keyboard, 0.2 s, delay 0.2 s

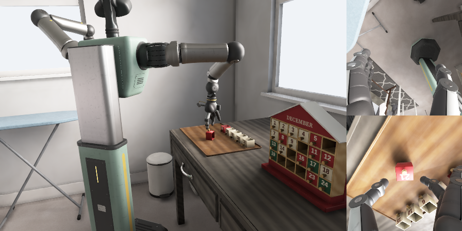R 206 424 1416, -6 100 3, 51 1 86, 65, tips 0 -42 145, 23 97 134, 0 41 147, -23 103 129. L -558 106 1668, 0 100 0, 91 0 -41, 126, tips 0 76 145, 23 -74 147, 0 -74 147, -23 -74 147. Base. Camera 1303, -1 24 97, 100 5 0

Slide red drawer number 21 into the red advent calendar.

R> d3 f3 s2 i4 j6 index 0 1 -2
